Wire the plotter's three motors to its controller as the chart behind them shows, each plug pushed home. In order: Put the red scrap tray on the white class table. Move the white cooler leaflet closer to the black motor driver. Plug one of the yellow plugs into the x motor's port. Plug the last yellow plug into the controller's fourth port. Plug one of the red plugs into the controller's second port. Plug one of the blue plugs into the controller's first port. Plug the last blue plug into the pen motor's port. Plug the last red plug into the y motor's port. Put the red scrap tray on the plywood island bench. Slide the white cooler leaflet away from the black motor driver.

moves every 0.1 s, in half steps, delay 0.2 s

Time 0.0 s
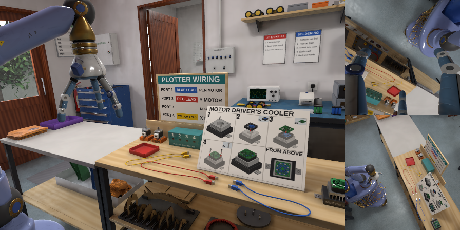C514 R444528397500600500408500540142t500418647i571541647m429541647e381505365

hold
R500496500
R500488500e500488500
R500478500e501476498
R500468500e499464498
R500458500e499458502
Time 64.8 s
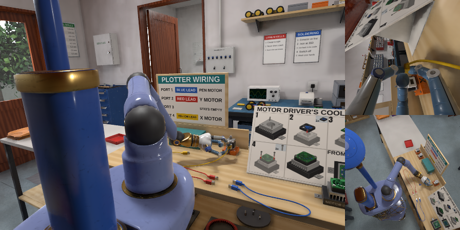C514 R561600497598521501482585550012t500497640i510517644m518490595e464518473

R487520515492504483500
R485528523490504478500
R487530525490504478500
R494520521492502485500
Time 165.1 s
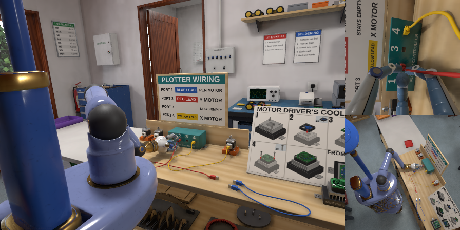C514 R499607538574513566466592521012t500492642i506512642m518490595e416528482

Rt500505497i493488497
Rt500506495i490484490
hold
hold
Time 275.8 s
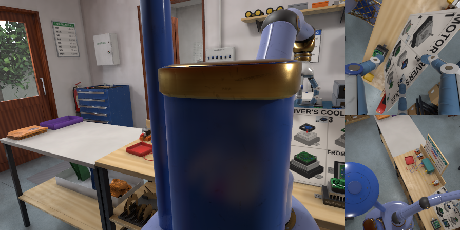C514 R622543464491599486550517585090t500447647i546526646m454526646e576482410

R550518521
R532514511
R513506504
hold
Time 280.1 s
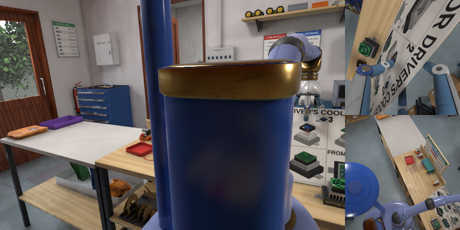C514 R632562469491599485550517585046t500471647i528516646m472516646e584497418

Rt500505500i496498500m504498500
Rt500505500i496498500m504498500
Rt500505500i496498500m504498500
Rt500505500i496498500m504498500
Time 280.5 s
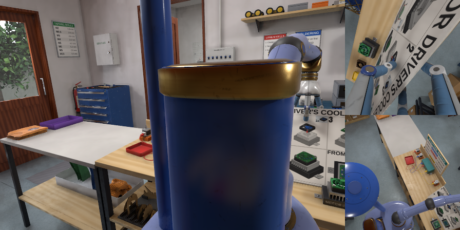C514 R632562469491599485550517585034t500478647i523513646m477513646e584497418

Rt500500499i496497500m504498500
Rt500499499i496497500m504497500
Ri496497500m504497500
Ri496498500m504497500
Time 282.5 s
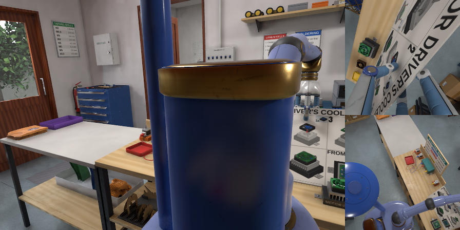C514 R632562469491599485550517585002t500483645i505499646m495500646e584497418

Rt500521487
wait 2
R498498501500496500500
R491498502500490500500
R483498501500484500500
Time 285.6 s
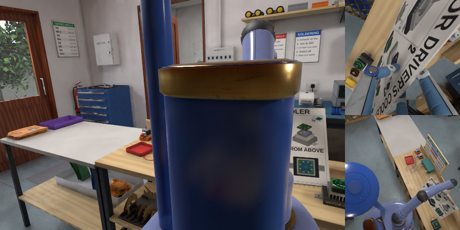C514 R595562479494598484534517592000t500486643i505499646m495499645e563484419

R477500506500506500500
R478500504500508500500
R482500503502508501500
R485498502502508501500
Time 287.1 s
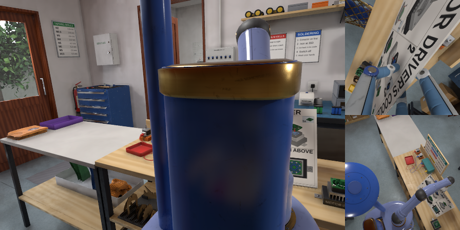C514 R587562481492598484542518589002t500484644i506499646m494500646e559483418

Rt500494500i505503499m494503499
Rt500484502i514510500m482512500
Rt500479502i519514500m475517499
Rt500479502i521515501m474518499
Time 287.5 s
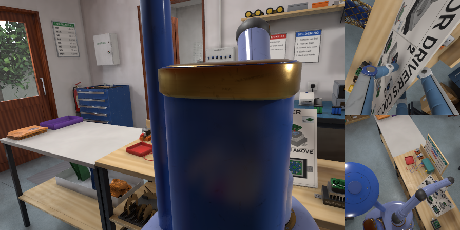C514 R587562481492598485543517589011t500479644i509502646m491503645e559483418

Rt500481501i519513501m482512501
Rt500489500m491506501
Rt500495500
Rt500501500
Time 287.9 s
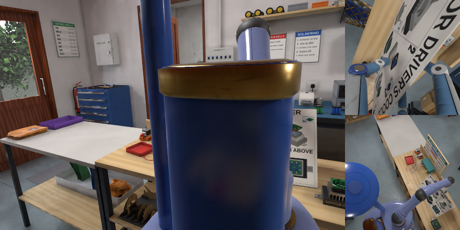C514 R587562481492599485543517589068t500454647i532518647m464521646e559483418

Rt500503501
Rt500504501i501501500
Rt500504500
hold
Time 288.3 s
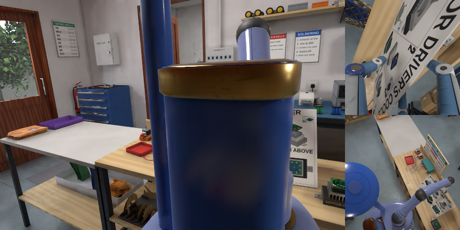C514 R587562481492599485543517589072t500453647i537521647m463522646e559483418

hold
hold
R501492504
R504484507
R506470510
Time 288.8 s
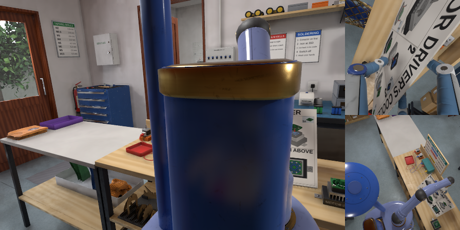C514 R587562481492599485543517589070t500457647i537521647m463522646e559483418

R505456512
R504444509
R500436500
R489436480
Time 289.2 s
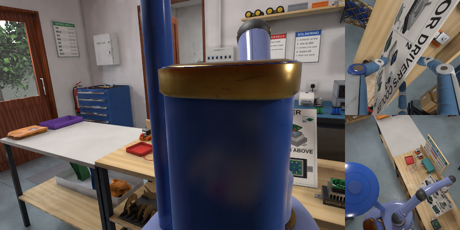C514 R588556483492599485543517589070t500457647i537521647m463522646e560484419

R478440460
R467450441
R459462426
R451478415
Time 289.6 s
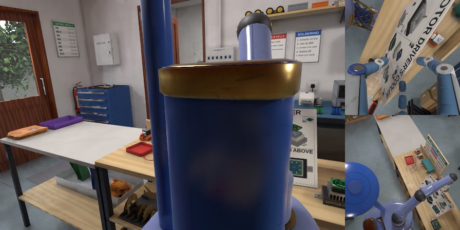C514 R586543480492599485543517589070t500457647i537521647m463522646e558478414

R447488410
R445494408
R448496411
R458496428
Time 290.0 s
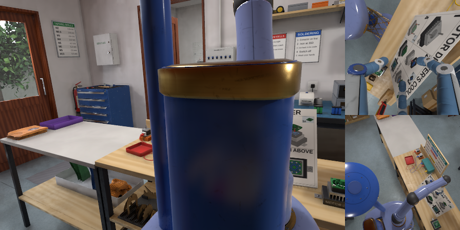C514 R576538462493599486543516589070t500457647i537521647m463522646e551465397

R472496453
R486500477
hold
hold
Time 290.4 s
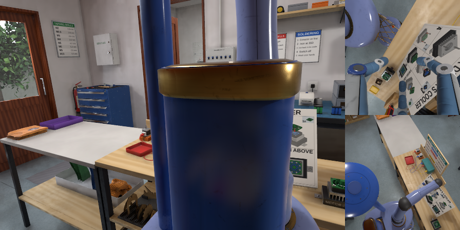C514 R567537447493599485543516589070t500457647i537521647m463522646e547458380

hold
hold
hold
hold
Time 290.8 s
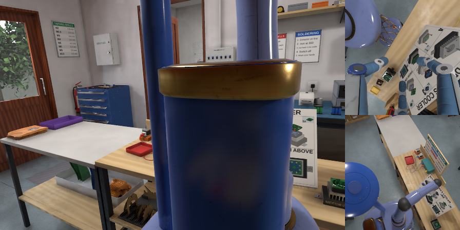C514 R567537446492599485543517589070t500457647i537521647m463522646e547458381

hold
hold
hold
hold
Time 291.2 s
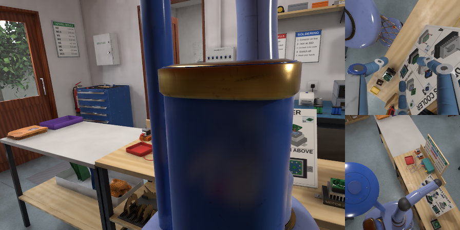C514 R567537446492599485543517589070t500457647i537521647m463522646e547458381

hold
hold
hold
hold
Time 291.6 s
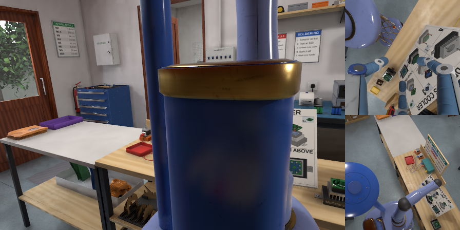C514 R567537446492599485543517589070t500457647i537521647m463522646e547458381

done
